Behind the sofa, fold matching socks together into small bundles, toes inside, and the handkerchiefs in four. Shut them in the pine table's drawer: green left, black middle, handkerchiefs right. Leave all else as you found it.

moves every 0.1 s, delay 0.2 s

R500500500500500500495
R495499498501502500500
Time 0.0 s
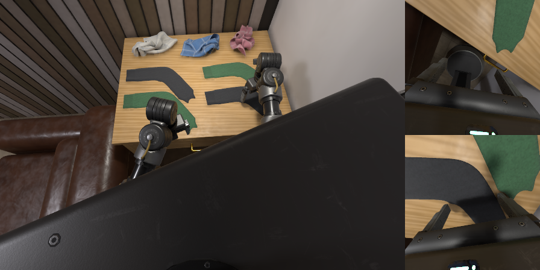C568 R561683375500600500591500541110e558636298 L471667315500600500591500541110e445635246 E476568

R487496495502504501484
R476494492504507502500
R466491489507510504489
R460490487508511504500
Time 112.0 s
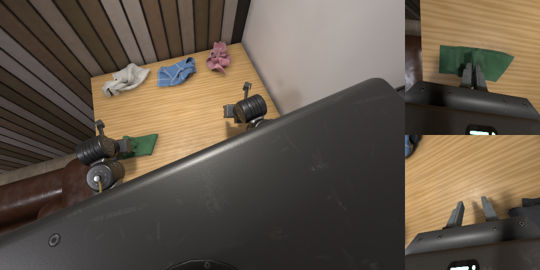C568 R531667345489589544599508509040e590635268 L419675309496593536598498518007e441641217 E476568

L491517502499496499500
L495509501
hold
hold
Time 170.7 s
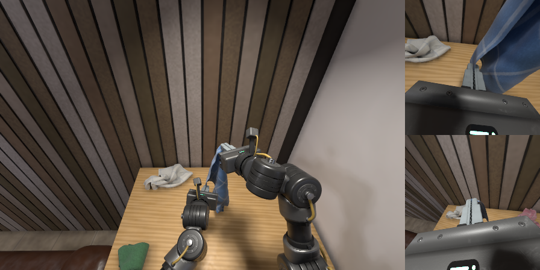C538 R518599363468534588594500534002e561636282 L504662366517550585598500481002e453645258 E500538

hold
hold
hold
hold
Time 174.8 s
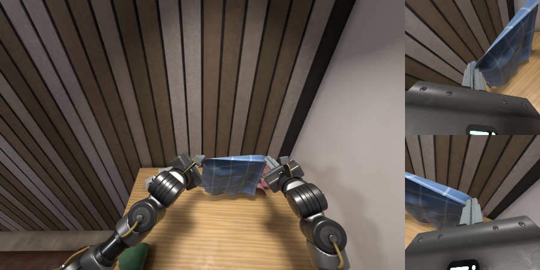C538 R560619368488527596581448525002e580647252 L498619368540535585552568448002e423638279 E500538

hold
hold
hold
hold
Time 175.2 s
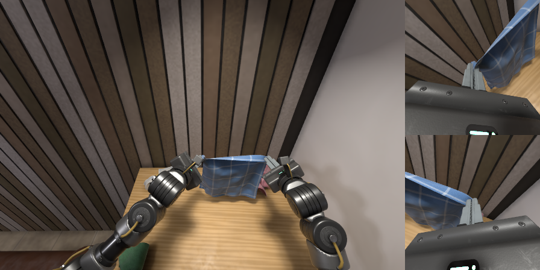C538 R561619368488527596581448525002e580647252 L498619368540535585552568448002e423638279 E500538

hold
hold
hold
hold
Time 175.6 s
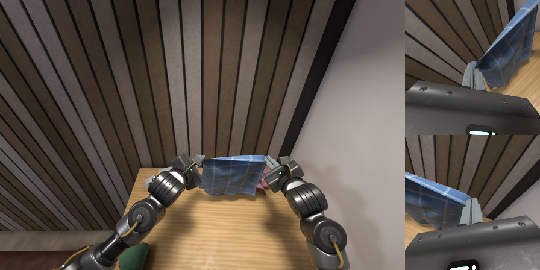C538 R561619368488527596581448525002e580647252 L498619368540535585552568448002e423638279 E500538

hold
hold
hold
hold
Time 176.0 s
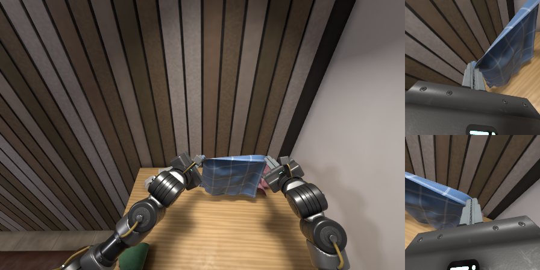C538 R561619368488527596581448525002e580647252 L498619368540535585552568448002e423638279 E500538

hold
hold
hold
hold
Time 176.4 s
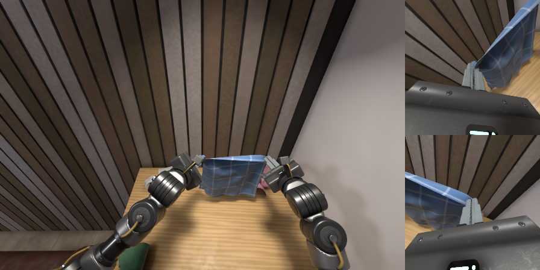C538 R561619368488527596581448525002e580647252 L498619368540535585552568448002e423638279 E500538

hold
hold
hold
hold
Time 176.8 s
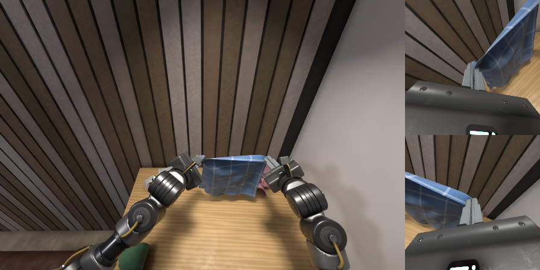C538 R561619368488527596581448525002e580647252 L498619368540535585552568448002e423638279 E500538

hold
R501500500 L498501500
R501506500497501498500 L499507500
R500514500495502497500 L500515500499499500500
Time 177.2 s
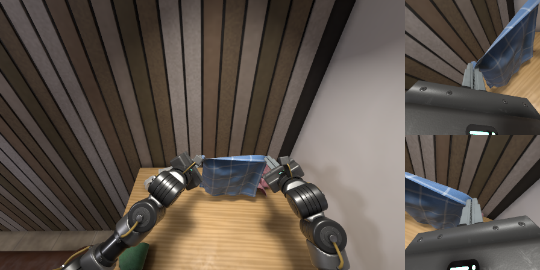C538 R560619368488527596581448525002e580647252 L498619368540534585552568448002e423638279 E500538

R499524499492502495500 L500525499497499501500
R499532496490502494500 L501531496496499502500
R499534492490501495500 L500535492495499503500
R500533488491499496500 L500534487495500503500
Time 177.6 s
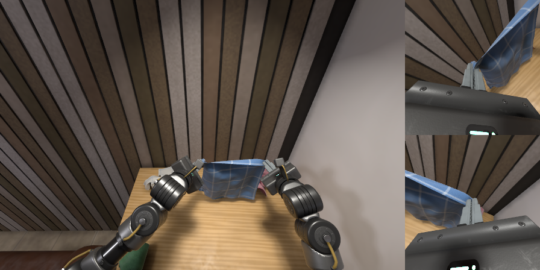C538 R560630367492538592578445530002e576648250 L499630367538539584551567446002e423639276 E500538

R500529482492498498500 L500531481495501504500
R500527476493497499500 L500528476496501505500
R500524473494497499500e507502475 L500524473496501505500
R500523472495497498500e506501474 L500524472495502505500
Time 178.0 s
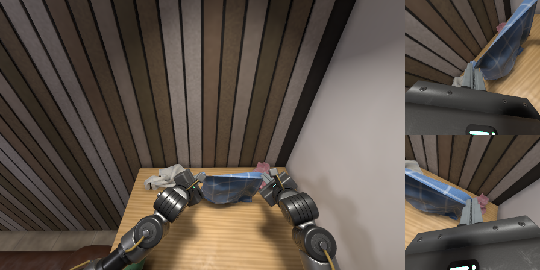C538 R560641360491547588576446537002e578649244 L498641360537545581547566442002e421642270 E500538

R500523473495498498500 L500524473495502505500
R499525473494498498500 L500525474495502506500
R500526474494498498500 L500525475494501506500
R500526475495498498500 L500526475493501506500
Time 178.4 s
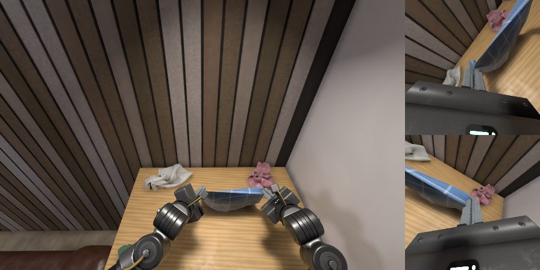C538 R560650349489554584573447543002e580649233 L499650350535553577541565436002e420644264 E500538

R500526475495499498500 L501526474492501506500
R500525474495499497500 L500526474492501506500
R499524474495499497500 L500525474492501506500
R499523474495499497500 L500524474492502505500
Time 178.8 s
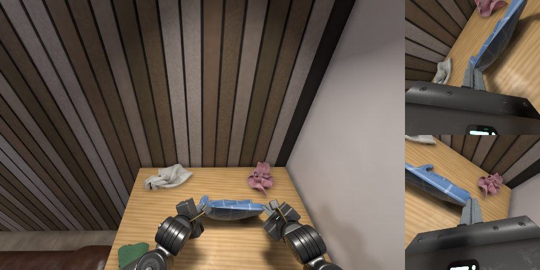C538 R560661339489560579571449549002e580648222 L498661339532563571535561429002e420645260 E500538

R500523473495499497500 L501523473492502504500
R500523471495498497500 L500522472491503503500
R500521471495498497500 L500521471491503503500
R500520470494499496500 L500520470491504502500
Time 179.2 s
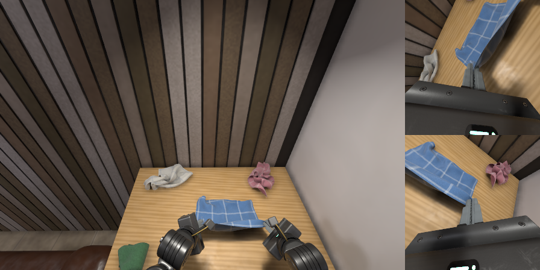C538 R560670328491566575568449553002e578646211 L499671328530573562529555422002e420646256 E500538

R499519469494499496500 L500520469491504501500
R499519469495499496500 L500519469491504500500
R500517469495499496500 L501517468491505499500
R500516469495499495500 L501515469491505498500
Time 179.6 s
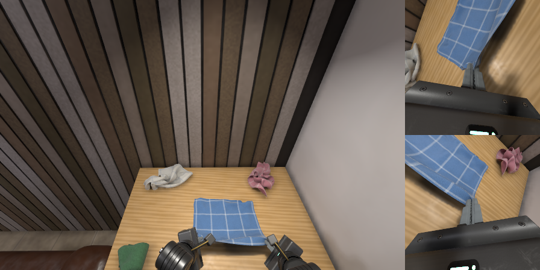C538 R560678316493572569564450558002e575644200 L499679316531580551524545414002e420648244 E500538

R500513474496499496500 L500513474492504498500
R500509481497499497500 L500509481494503499500
R500505490 L500505490
hold
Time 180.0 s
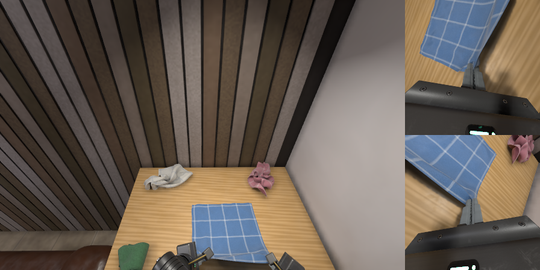C538 R560683305496576565561450562002e570640192 L499684306536584540520535408002e428649226 E500538

L500501500499500500500
hold
hold
hold
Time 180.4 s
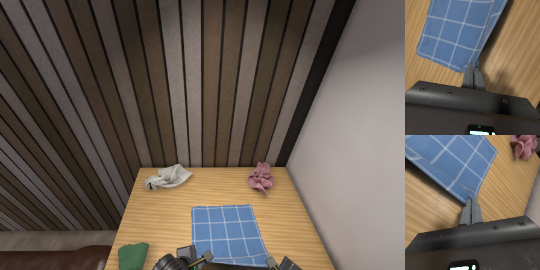C538 R560684304496576565560450562002e570640191 L499685304536585539519534408002e430649224 E500538

hold
hold
Le492500506
Le480499518
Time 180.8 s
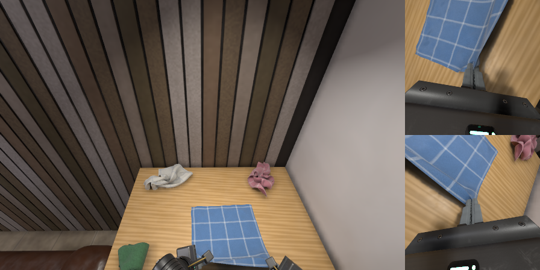C538 R560684304496576565560450562002e570640191 L499685305536585539519534408002e430649224 E500538

Le473498527
L500500500e473497531
Le475496532
Le477494534
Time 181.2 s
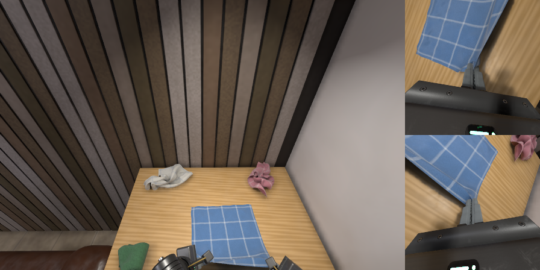C538 R560684304496576565560450562002e570640191 L499685305535585539519534408002e419649235 E500538

Le479491536
Le481489538
Le483487540
Le485485542
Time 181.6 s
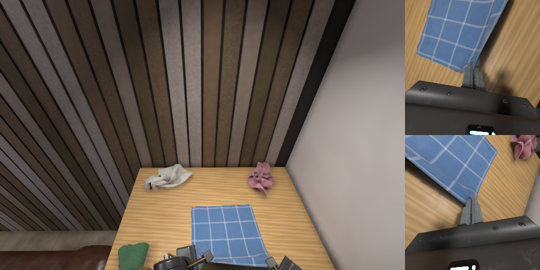C538 R560684304496576565560450562002e570640191 L499684305536585539519534408002e410645251 E500538

Le487483543
Le490481544
Le491475553
L499500501500500500500e493471555
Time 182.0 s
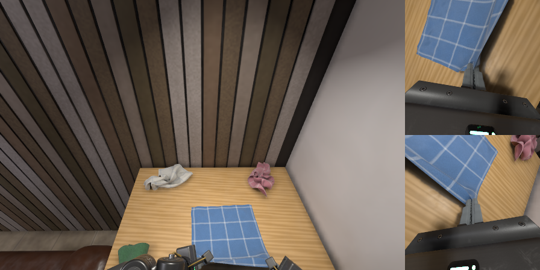C538 R560684304496576565560450562002e570640191 L499685304536585539519534408002e405639266 E500538

Le500474545
Le504472545
Le508470544
Le512468543
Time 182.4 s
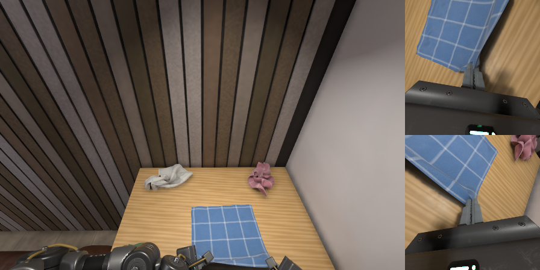C538 R560684304496576565560450562002e570640191 L499684304536585539520534408002e404627287 E500538

Le515467541
L499501501e519466540
Le517473529
Re511500502
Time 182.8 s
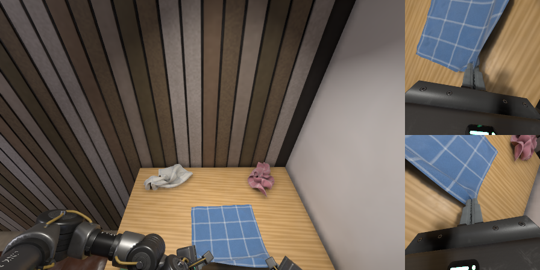C538 R560684304496576565560450562002e570640191 L499684304536584539520534408002e410614304 E500538

Re521500504
R500498501499500500500e522501507 L499499501
R499495505498500500500e512503511 L499494505499501500500
R499490511496499499500e504507518 L499489510498501501500
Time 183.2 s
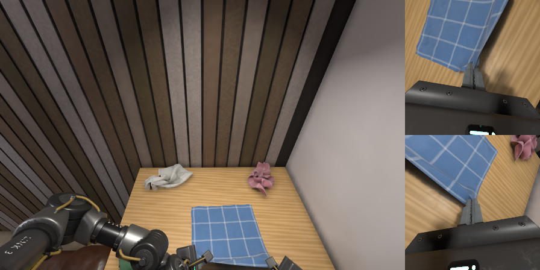C538 R560684305496577564560451563002e575640193 L499684305536585539519534408002e412610307 E500538

R498486517494498499500e500512528 L498484516497502501500
R497484521492497499500e500514537 L497483520496502501500
R497486522491497499500e494515540 L497486520495502502500
R498488522490498498500e459514540 L497489520494502502500
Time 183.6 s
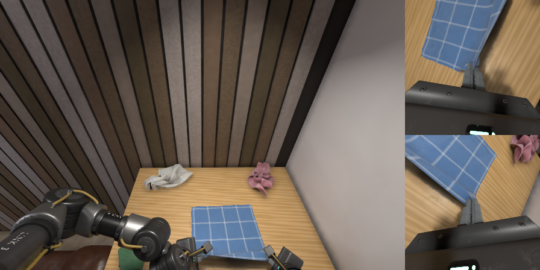C538 R559678311495582557558456568002e576644202 L498678311536587534517530406002e412605311 E500538

R498491523489497498500e429512546 L497490521493502502500
R496493524487496498500e435508555 L496492524493503502500
R496494525485496498500 L495494525492503502500
R498495527484496498500 L497495526491504502500
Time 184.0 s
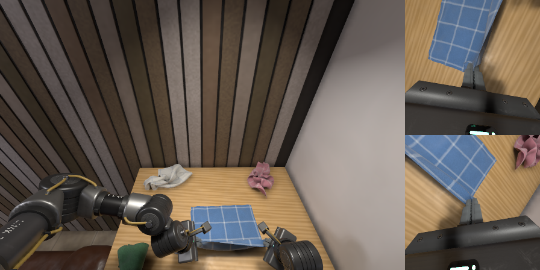C538 R558675320495589546554464576002e555649221 L497675319535590526513523404002e412597316 E500538

R499497527483495499500 L499496526491504502500
R499498527483495499500 L498497525491504502500
R496499527483495499500 L497500524491504502500
R495502526483495499500 L495503525491504502500
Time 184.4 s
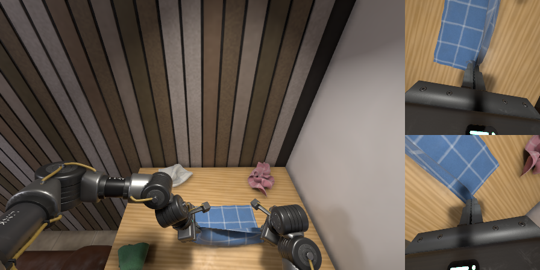C538 R556674330495597524548482586002e552648246 L495673329533594513508511401002e412591318 E500538

R496506526484494499500 L496507525491504502500
R498510525484495500500 L497509524491504502500
R498512524485495500500 L498511523492504502500
R497512524485495501500 L497512523492503501500
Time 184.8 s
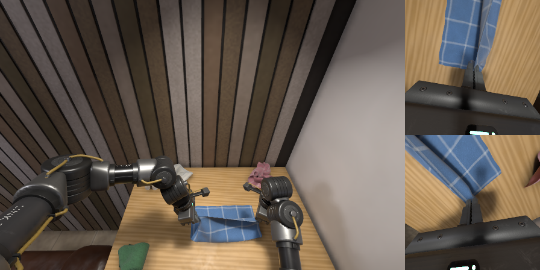C538 R556676341495600500542502591002e554643267 L494676339531595498502498400002e419588321 E500538

R497513524486495501500 L496514522492503501500
R497515524487496501500 L496516522493503501500
R497517522488496501500 L497518521494503501500
R498519520489496501500 L498520519494503501500
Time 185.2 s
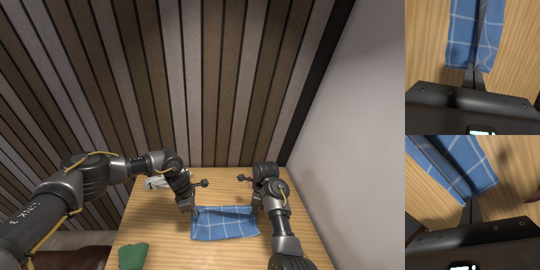C538 R554682351495598479535522591002e557634285 L493681348529595486497486401002e431588322 E500538

R498519517492497501500 L498520516495502501500e557506493
R499518514494498501500 L497520513496500501500e557511487
R498517512496499501500 L497516514498500501500
R497515510497499501500 L499513513
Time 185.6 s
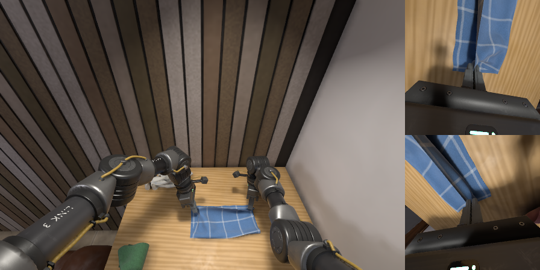C538 R553689358495594466531534589002e560621301 L492690355528593478494478403002e452591319 E500538

R498512506498499500500 L500510510500501500500
R500507501e496468522 L499508504500501500500
Re496488508
hold
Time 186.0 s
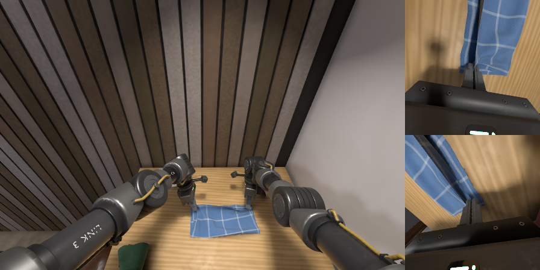C538 R553694361495593463530537588002e560605314 L492694358527593476493477403002e462598313 E500538

hold
hold
hold
hold
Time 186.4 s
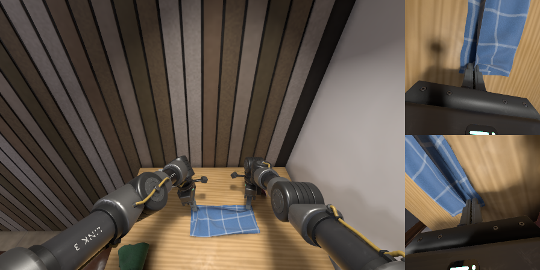C538 R553695361495593463530537588002e560604315 L492694359527593477493478403002e462598314 E500538

L499501499
hold
hold
hold
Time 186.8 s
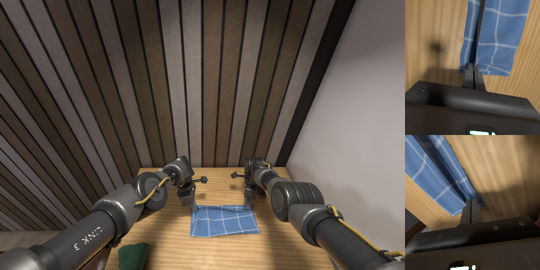C538 R553695361495593463530537588002e560604315 L492694359528593477493478403002e462598314 E500538

R497498501502500501500
R498493497504500500500
R498488489507500500500
R498484484508500500500
R497483481509500500500
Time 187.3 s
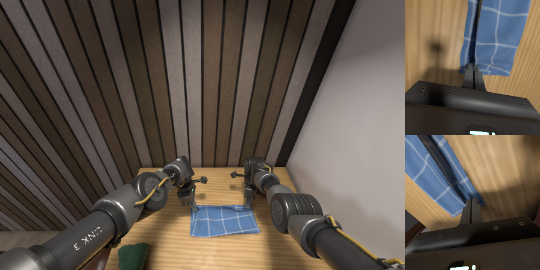C538 R552693360495594466530534589002e559620302 L492695358528593476493478403002e462598313 E500538

R496483482509500499500
R495485482508500499500
R494486481508500500500e488519470
R494487480508500500500e487517470
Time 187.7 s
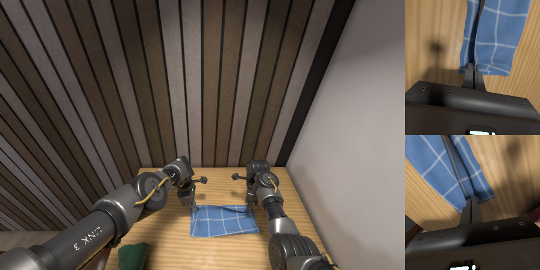C538 R551686354495598479530521593002e557634286 L492694359527593477493478403002e462598314 E500538

R494487480507501500500
R494488481506501500500
R494491486505500500500
R499501498500499500500
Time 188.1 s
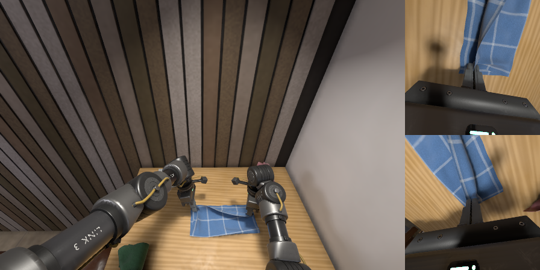C538 R549680346495599490531511594002e552640274 L492694359528593477493478403002e462598314 E500538

R503510510495499500500
R506514518492500500500
R507515519492500500500
R506516517492500500500
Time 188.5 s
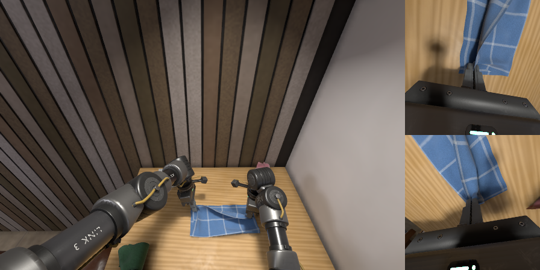C538 R549683347495599486530515594002e553638278 L492694359527593477493478403002e462598314 E500538

R505517515492500500500
R505518514492500500500
R505519512492500500500
R503516510494500500500
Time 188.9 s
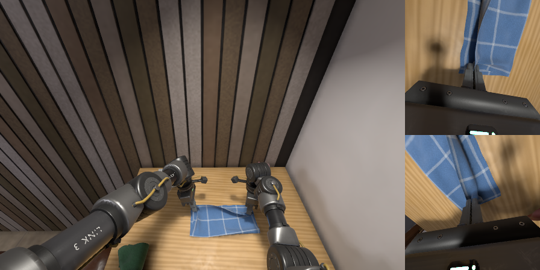C538 R551689353495597476530525592002e558630291 L492694359527593477493478403002e462598314 E500538

R502512506496500500500
R501506502
R501502500499500501500
hold
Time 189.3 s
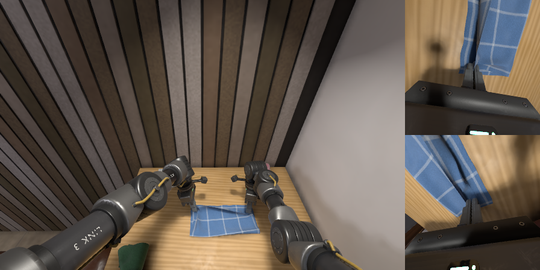C538 R552695356495594468530532590002e560623299 L492694358527593477493478403002e462598313 E500538

hold
hold
R500500504503500499514 L500499500499500500514
R500499509506500499523 L500499500499500500522e497496503
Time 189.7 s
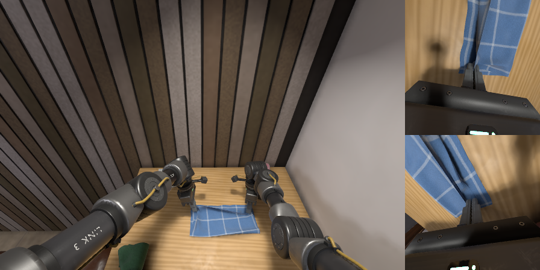C538 R553695356494594467530533589002e560623300 L492694359527593477493478403002e462598314 E500538

R501498515509500500500 L499497500e494491507
R501497520512500500516 L499495500501499500516e491488509
R500496522513500500500 L499492501502499500500e488484511
R500496520514500500500 L500488500502500500500e483480513
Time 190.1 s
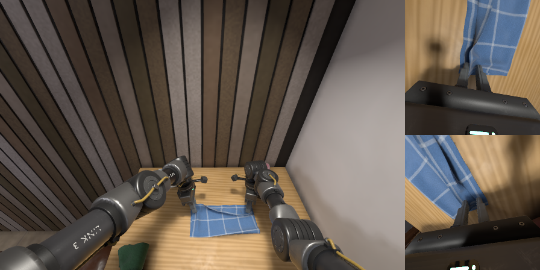C538 R553694361495597476531524592028e561624298 L491694359527593476493477403025e459595316 E500538

R500495513514501500500 L498483499503500500500e474477516
R500492505515502500500 L498481498505499500503
R500487501514504500500 L498480499506499500500
R499485499513506500500 L498480499506499501500
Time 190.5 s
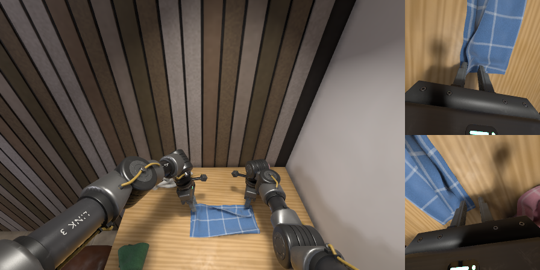C538 R553692368495600495531506595028e561630292 L491689358528594480494481402028e449587322 E500538

R499483499512507500500 L498481499506498500500
R500482498510508501503 L497482499507498500500
R501481498508509502500 L497483499507498500500
R500482498507508502500 L497484499506498500500
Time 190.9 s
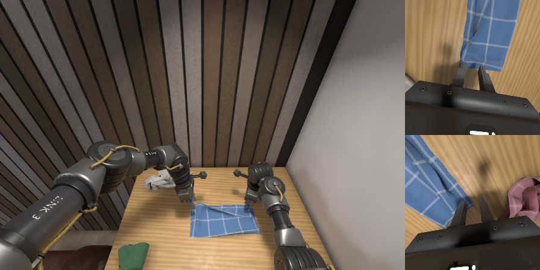C538 R553686368496599514539489591028e560637282 L490681358527596490497490401028e435580325 E500538

R500485498505507501500 L497487499505498500500
R499489498504505501500 L498491499504498500500
R500494499 L500495499
hold
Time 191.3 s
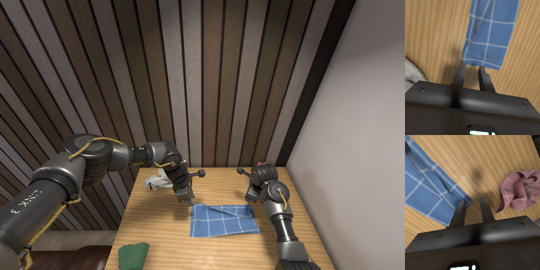C538 R553679367495597523549482585031e560639278 L489675358527596499499499400028e428576326 E500538

hold
hold
hold
R496500497500504501494 L498498499502499500500
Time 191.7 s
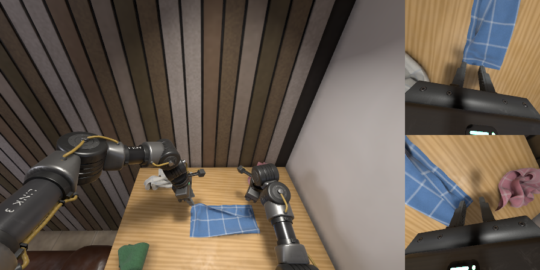C538 R553678367495597524550481585031e560639277 L489674358527596500500500400028e427576326 E500538

R491500495500508502484 L495496499504498499500
R485501492499512503500 L490494498506496499500
R481501489499515504480 L487492497508494498500
R479501488500516505500 L485492496509492498500
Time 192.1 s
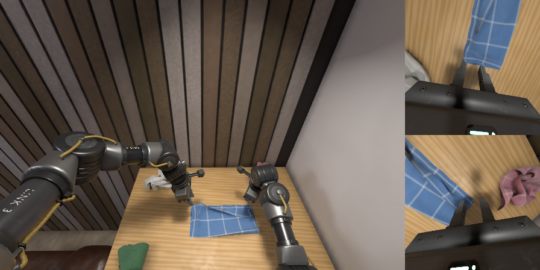C538 R550678365495597524556482581021e559640276 L488673358528596504502503400028e422575325 E500538

R479501487500517506500 L484492496508491497500
R479502487500517506500 L483494495507491496500
R479503487499517505493 L482496496507491496500
R479503487500516505500 L482499496507491496500e472503490
